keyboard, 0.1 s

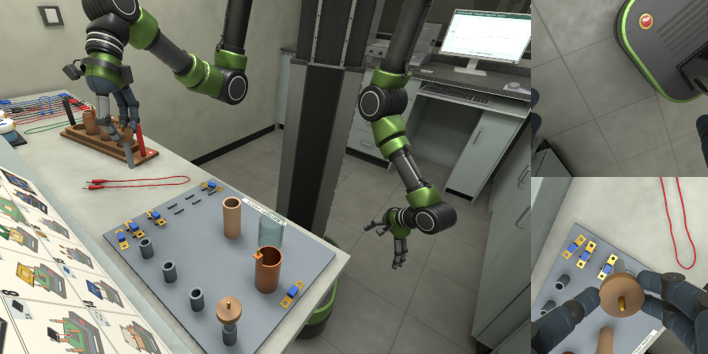R -292 257 532, 1 100 -1, 5 1 100, 30, tips 0 -23 145, 12 23 146, -12 24 146. L 423 663 614, -5 99 14, -41 -15 90, 126, tips 0 75 145, 12 -74 147, -12 -74 147. Base. Camera 1337, 3 56 83, 100 -6 0

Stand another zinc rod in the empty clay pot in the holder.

R> a14 r3 w19 e1 x15
